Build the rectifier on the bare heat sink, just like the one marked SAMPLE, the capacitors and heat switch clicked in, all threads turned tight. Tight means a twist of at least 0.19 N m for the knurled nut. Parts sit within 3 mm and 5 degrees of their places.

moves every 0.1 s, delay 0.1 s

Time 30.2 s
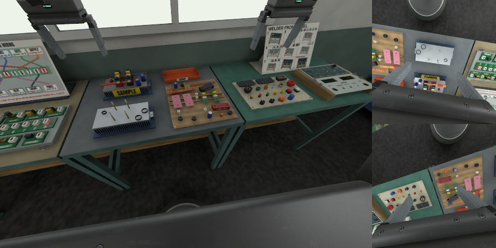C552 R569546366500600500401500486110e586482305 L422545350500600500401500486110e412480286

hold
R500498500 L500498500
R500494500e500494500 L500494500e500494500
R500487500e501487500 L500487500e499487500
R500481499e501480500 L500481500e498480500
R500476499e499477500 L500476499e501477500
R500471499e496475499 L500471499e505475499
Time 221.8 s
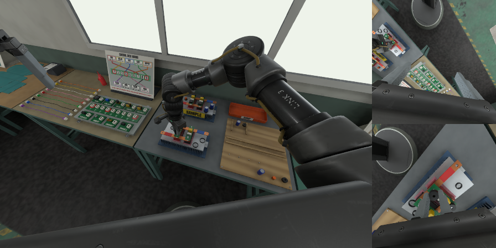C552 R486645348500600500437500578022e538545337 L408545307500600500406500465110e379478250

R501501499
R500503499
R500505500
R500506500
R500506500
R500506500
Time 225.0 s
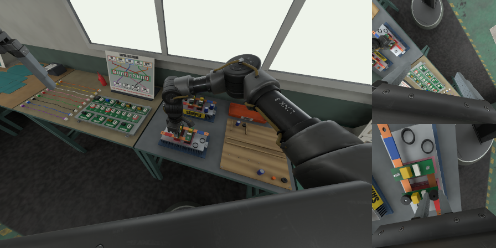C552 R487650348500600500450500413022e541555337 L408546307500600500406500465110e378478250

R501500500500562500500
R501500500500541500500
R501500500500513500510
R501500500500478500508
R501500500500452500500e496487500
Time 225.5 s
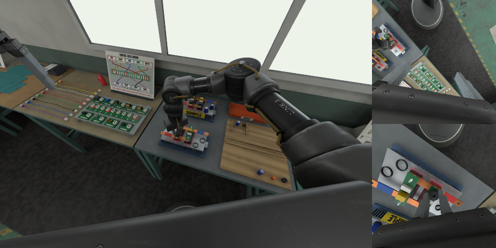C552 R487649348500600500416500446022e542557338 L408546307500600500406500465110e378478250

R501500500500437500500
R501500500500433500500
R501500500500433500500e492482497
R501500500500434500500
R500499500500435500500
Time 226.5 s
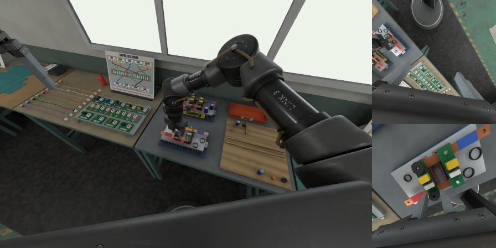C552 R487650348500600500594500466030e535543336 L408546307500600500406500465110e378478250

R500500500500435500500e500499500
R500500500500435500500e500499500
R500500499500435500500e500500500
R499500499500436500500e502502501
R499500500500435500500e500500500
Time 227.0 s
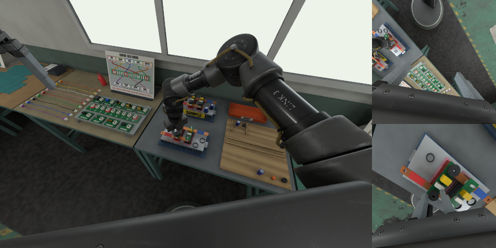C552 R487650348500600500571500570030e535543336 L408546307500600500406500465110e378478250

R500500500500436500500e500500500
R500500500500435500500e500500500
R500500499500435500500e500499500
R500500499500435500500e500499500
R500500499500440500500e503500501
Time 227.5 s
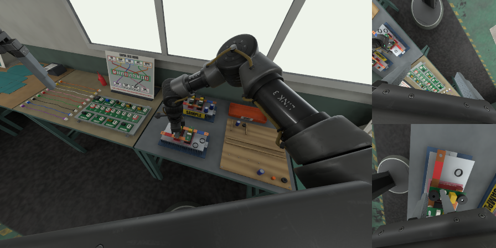C552 R486650348500600500468500595030e535543335 L408546307500600500406500465110e378478250

R500500500500460500500
R501500500500487500487
R500499500500521500500
R500500500500548500500
R500500500500562500500
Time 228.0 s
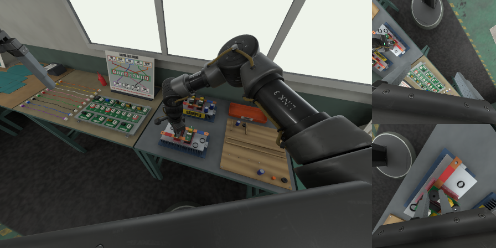C552 R486649348500600500464500593024e536545336 L408546307500600500406500465110e378478250

R500500501500565501500
R500500501500566501500
R500500501500566500500
R500500501500565500500
R500500501500565500500e504510500
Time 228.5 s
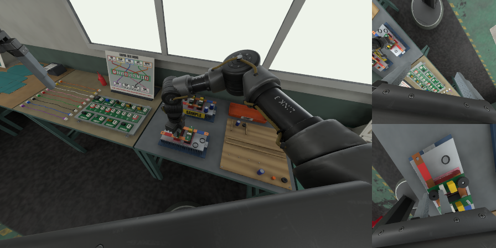C552 R486649348500600500569500572024e540554337 L408546307500600500406500465110e378478250

R500500501500564500500e501503500
R501500501500564500500e501499500
R501500501500564500500e501498500
R501500501500566500500e502500500
R501500501500565500500e502500500
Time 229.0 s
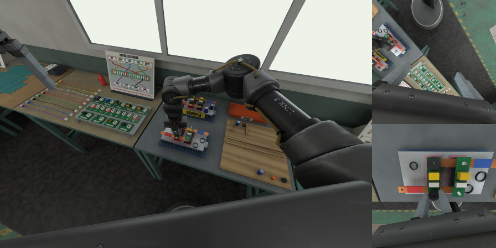C552 R487650348500600499595500470024e541556337 L408546307500600500406500465110e378478251

R501500501500565500500e500500501
R501500500500565500500e500500501
R501500500500565500500e500499501
R501500500500566500500e500501501
R501500500500565499500e500500499
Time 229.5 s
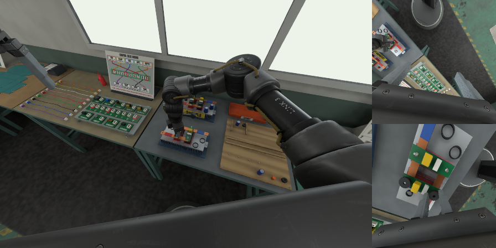C552 R487649348500600500514500401024e541555337 L408546307500600500406500465110e378478250

R501500500500565500500e501500500
R501500500500565500500e501500500
R501500500500565500500e501501500
R501500500500561500500e501502500
R501500500500541500500
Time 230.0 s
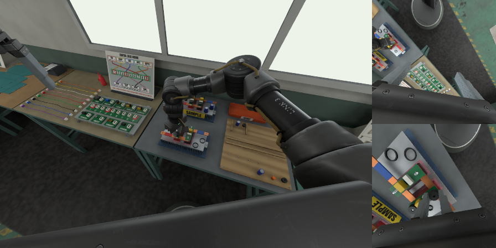C552 R487650348500600500418500443024e542556337 L408546307500600500406500465110e378478250

R501500500500517500500
hold
hold
R501499500500475500510
R501499500500450500506e496486500
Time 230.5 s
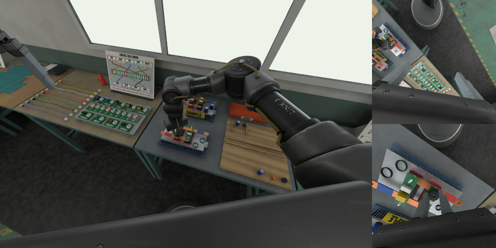C552 R487649348500600500415500448026e542556338 L408546307500600500406500465110e378478250

R500500500500435500500
R500500500500435500500
R500500500500435500500e491482497
R500499500500435500500
R500499500500435500500
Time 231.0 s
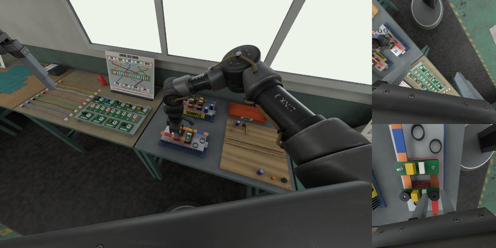C552 R487650348500600500510500400030e538548337 L408546307500600500406500465110e378478251

R500500500500435500500
R500500501500435500500e493489497
R500500500500435500500e498496499
R500500500501435500500e500500500
R499499500501435500500e500498500
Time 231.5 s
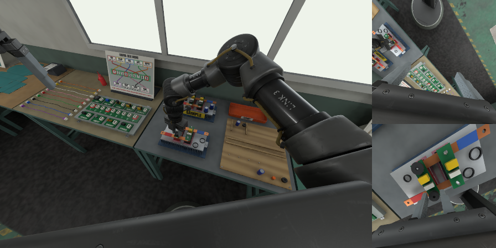C552 R487649348500600500594500466030e536543336 L408546307500600500406500465110e378478250

R500500500500435500500e500499500
R499500500500435500500e500501500
R499500500500435500500e500499500
R500500499500435500500e500499500
R500500499500435500500e500499500
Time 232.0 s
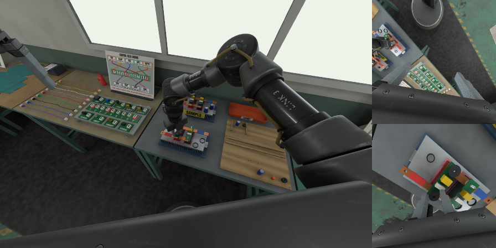C552 R486650348500600500571500570030e535543335 L408546307500600500406500465110e378478250

R500500499500436500500e500500500
R500500500500436500500e500499500
R500499500500435500500e500500500
R500499499500434500500e502502501
R500500499500439500500
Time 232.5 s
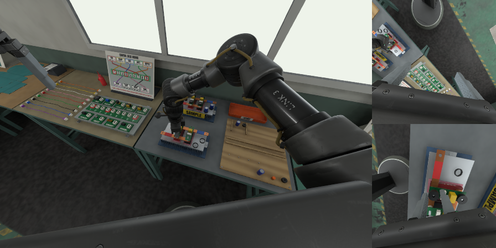C552 R486650348500600500468500595030e535543336 L408546307500600500406500465110e378478250

R501500500500460500500
R500500500500487500487
R500500500500522500500
R500500500500548500500
R500500501500562500500
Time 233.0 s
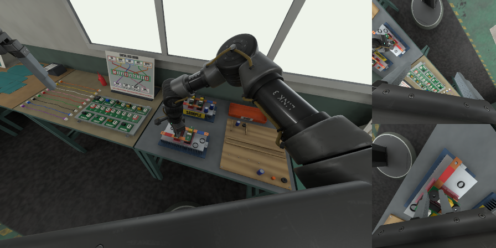C552 R486650348500600500465500594024e536545336 L408546307500600500406500465110e378478251

R500500501500565500500
R501500501500566500500
R501500501500565500504
R501500501500565500500
R501500501500565500500e506514501
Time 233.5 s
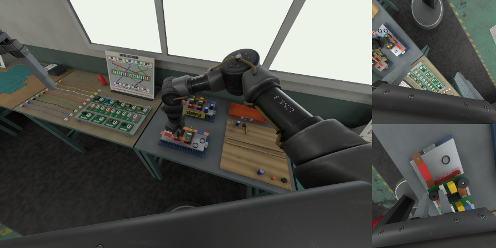C552 R487650348500600500569500573024e540554337 L408546307500600500406500465110e378478250

R501500500501565500500e502508501
R501500500501564500500e501500500
R501500500500564500500e502502500
R501500500500565500500e501501500
R501500500500565500500e500498500
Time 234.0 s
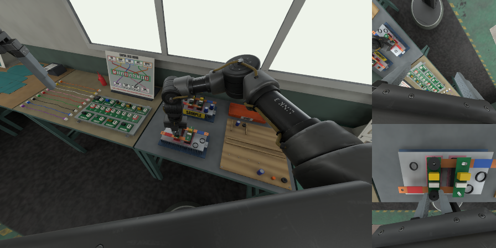C552 R487650348500600500595500470024e541556337 L408546307500600500406500465110e378478250

R501500500500565500500e500498500
R501500500500565500500e500498500
R501500500500565500500e502503500
R500500500500565500500e500501500
R500499500500565500500e499498500
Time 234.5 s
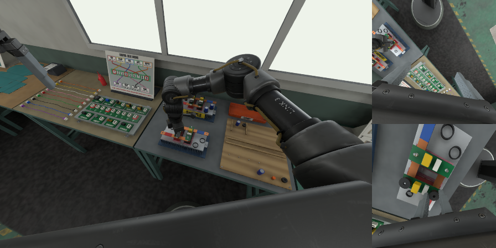C552 R487650348500600500513500401024e541556337 L408546307500600500406500465110e378478250

R500499500500564500500e499498500
R500499500500565500500e500498500
R500499500500565500500
R500499500500561500500e503508500
R500499500500540500500
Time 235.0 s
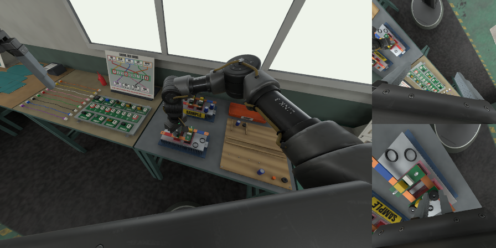C552 R487649347500600500418500443024e542557337 L408546307500600500406500465110e379478250

R500499500500513501510
R500499500500478501506
R501499501500452500500
R500500500500438500500e495483498
R500500500500435500500
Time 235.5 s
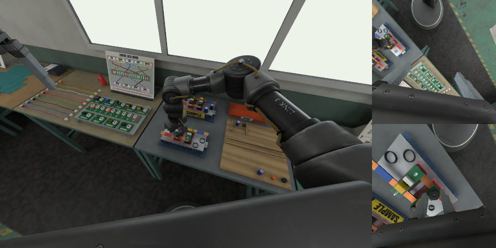C552 R487650348500600500446500416030e541554337 L408546307500600500406500465110e378478250

R500500500500435500500
R500499500500435500500e492481498
R500500500500434500500
R500499501500435500500
R500500500500435500500
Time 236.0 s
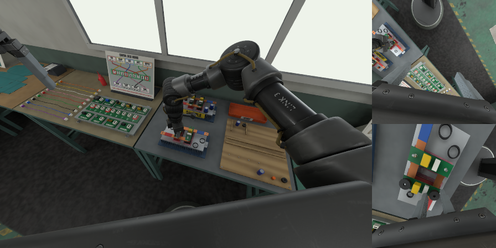C552 R487650348500600500553499415030e537546336 L408546307500600500406500465110e378478251

R500500500500436500500e495491498
R500500500500436500500e500496500
R500500500500435500500e500500500
R500500500500434500500e500499500
R500500500500435500500e500500500
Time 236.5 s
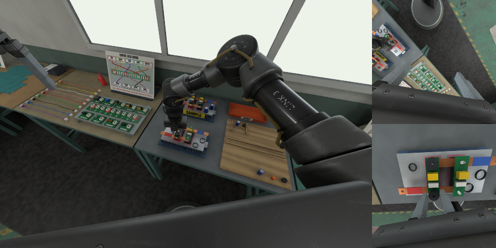C552 R487650348501600500599499510030e535543335 L408546307500600500406500465110e378478250

R499500499500435500500e500500500
R499500499500435500500e500500500
R499500500500435500500e500498500
R500500500500435500500e500500500
R500500499500435500500e500501500
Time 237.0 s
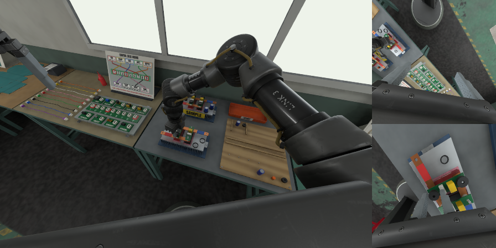C552 R486650348501600500534500594030e535543335 L408546307500600500406500465110e378478251

R500500499500435500500e500499500
R500500499500436500500e500499500
R501499500500439500500e500500500
R501499500500459500500
hold
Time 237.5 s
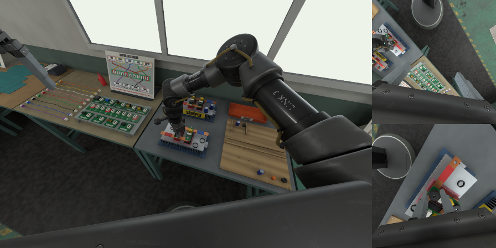C552 R486650348500600501439500579030e535543335 L408546307500600500406500465110e378478251

R500500500500497500500
hold
R500500500
R500500500500514500487
R500500500500537500500
R500500500500556500500
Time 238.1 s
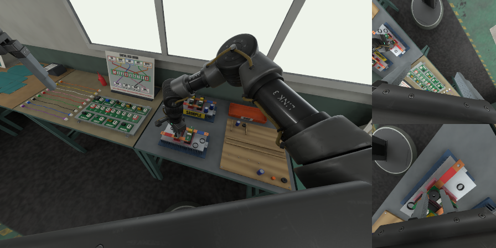C552 R486650348500600501447500585030e536545336 L408546307500600500406500465110e378478251

R501500500499564500500
R500500501500566501500
R500500501500565500500
R500500501500565500500
R500500501500565500500
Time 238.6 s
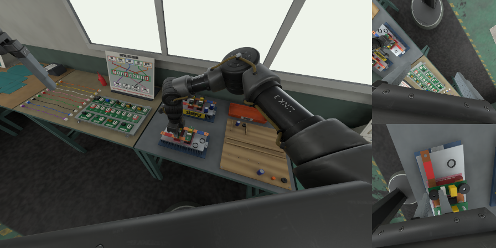C552 R486650348501600500550500586024e540554337 L408546307500600500406500465110e378478251

R501500501500566500500e503508501
R501500501500565500500e502501500
R501500501501564500500e501498500
R501500501501565500500e502500500
R501500500500566500500e502500500
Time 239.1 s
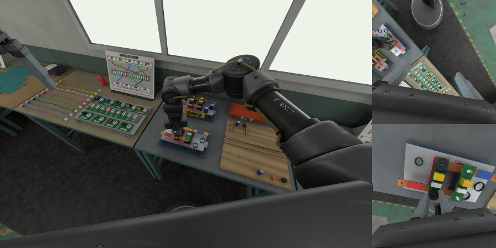C552 R487650348500600500600500492023e541556337 L408546307500600500406500465110e378478251

R501500500500565500500e500498500
R501500500500565500500e500497500
R501500500500564500500e500502501
R501500500500565500500e499500501
R501500500500565500500e502503500
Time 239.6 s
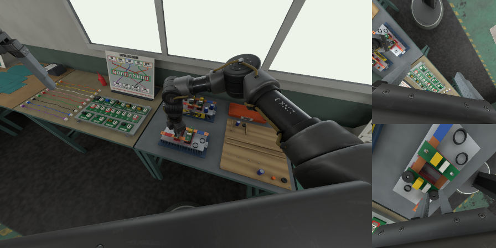C552 R487649348500600500536500407023e541555338 L408546307500600500406500465110e378478251

R501500500500565500500e501501500
R500500500500565500500e498497500
R500500500500565500500e498498500
R500500500500565500500
R500500500500551500500
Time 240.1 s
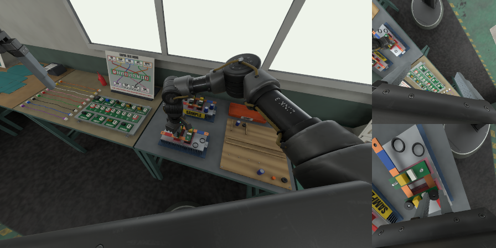C552 R487650348500600500432500427023e541556338 L408546307500600500406500465110e378478251

R500500500500528500500
R500500500500495501510
R501500500500464501506
R501500500500444500500e496484500
R500499500500436500500
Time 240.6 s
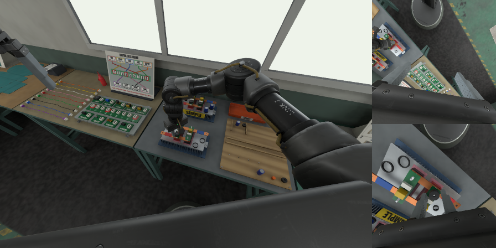C552 R487650348500600500428500430033e541556338 L408546307500600500406500465110e378478251

R499499500500435500500
R500500500500434500500e492483497
R500500500500435500500
R501500500500435500500
R500499501500435500500e489482496
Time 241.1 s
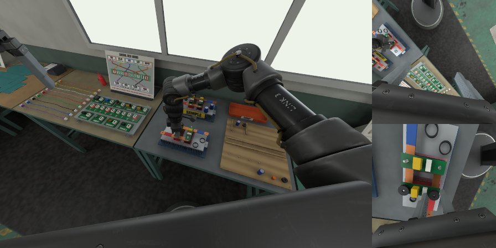C552 R487649348500600500532500405029e538546337 L408545307500600500406500465110e379478250

R500500501500436500500
R499499500500436500500e495492498
R500500499500435500500e500501500
R500500500500435500500e502503501
R500500500500435500500e500499500
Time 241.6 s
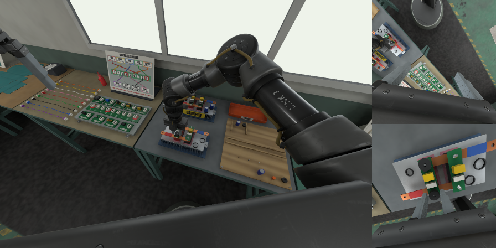C552 R487649348501600500599499488029e535543336 L408546307500600500406500465110e378478251

R500500500500436500500e500500500
R499500499500435500500e500499500
R499500499500434500500e500499500
R500500499500435500500e500499500
R500500500500435500500e500499500
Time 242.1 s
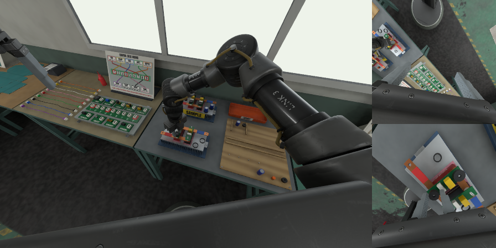C552 R486650348501600500554500584029e535543335 L408546307500600500406500465110e378478251

R500500500500436501500e500501500
R500500500500435500500e500500500
R501499499500435500500e501499500
R501500499500448500500e500501500
R500500500500472500500
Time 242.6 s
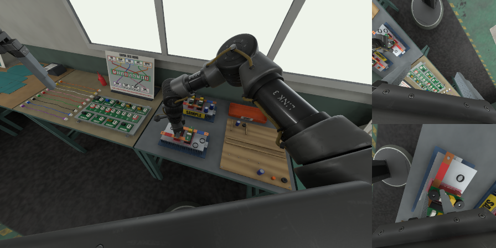C552 R486649347500600500449500586029e535543335 L408546307500600500406500465110e378478250

R500500501500505500487
R500500500500537500500
R500500500500557500500
R500500501500564501500
R500500501500565501500
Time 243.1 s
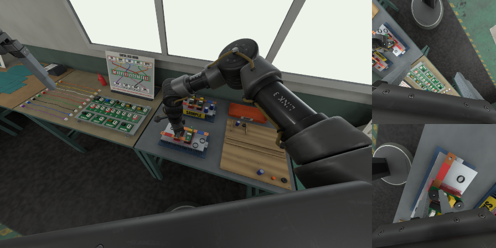C552 R486650347500600500485500599024e538548336 L408546307500600500406500465110e378478250

R500500501500566500504
R500500501500565500500
R500499501500565500500
R500499501500565500500e503506500
R501499501500565500500e501499500
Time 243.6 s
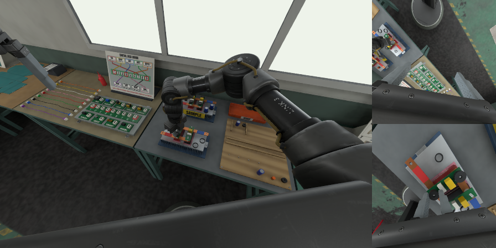C552 R487650348501600500583500556024e541556337 L408546307500600500406500465110e378478251

R501499501501565500500e501498500
R501499501501565500500e502499500
R501499501500564500500e502500500
R501499501500565500500e501500500
R501499500500566500500e500496500
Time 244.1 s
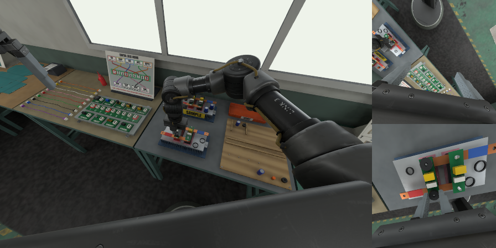C552 R487650348500600500587500450024e541556337 L408546307500600500406500465110e378478251

R501499500500565500500e499498501
R501499500500565500500e499498501
R501499500500565500500e502499500
R501499500500565500500e500501501
R501499500500565500500e499500501
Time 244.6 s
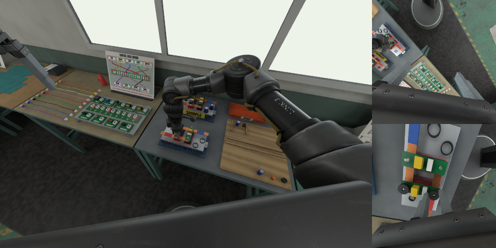C552 R487650348500600500492500400024e541556337 L408546307500600500406500465110e378478251

R501499500500565500500e501500500
R500499500500566500500e500503500
R500499500500552500500e500501500
R500499500500528500500
hold
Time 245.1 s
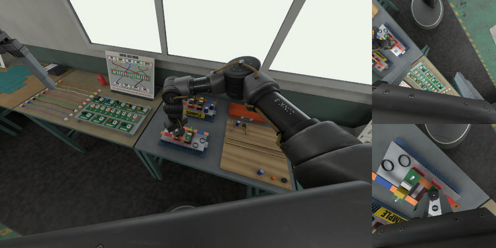C552 R487650348500600500412500453024e541556337 L408546307500600500406500465110e378478251

R501499500500501500500
hold
hold
R501499500500475500510
R501499500500450500506e495485500
R501499500500435500500
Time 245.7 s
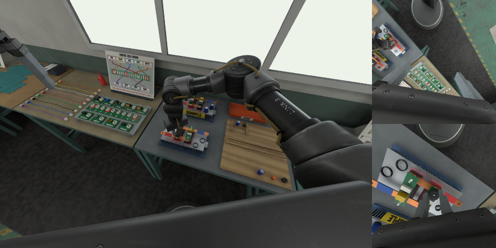C552 R487650347500600500421500439024e541554337 L408546307500600500406500465110e378478250

R500499500500434500500
R500500500500434500500e492481498
R500500500500435500500
R500499501500435500500
R500500500500436500500
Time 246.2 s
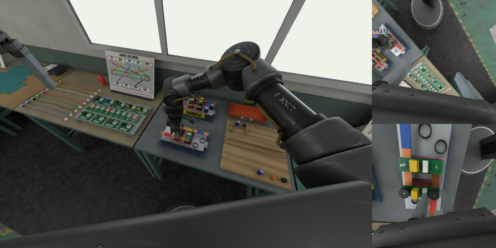C552 R487650348500600500521500402030e537546336 L408546307500600500406500465110e378478251

R500500500500435500500e495493498
R500500500501435500500e498498499
R500500500500436500500e500501500
R500499500500435500500e500499500
R500499500500434500500e500499500
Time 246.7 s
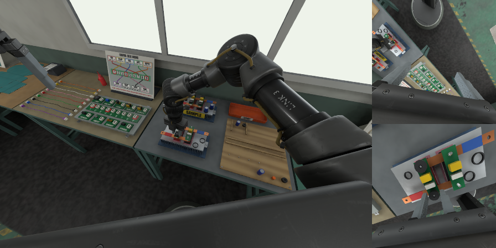C552 R487649348500600500597500476030e535543336 L408546307500600500406500465110e378478251

R499500499500434500500e500500500
R499500500500435500500e500500500
R499500500500435500500e500498500
R500500500500435500500e500499500
R500500499500435500500e500499500
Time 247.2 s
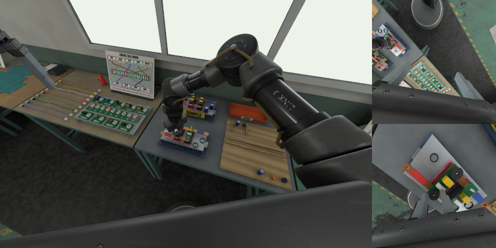C552 R486650348500600500564500577030e535543335 L408546307500600500406500465110e378478251

R500500499500434500500e503500501
R500500499500435500500e500499500
R501500499500435500500e503500501
R500499500500440500500e500500500
R500500500500461500500
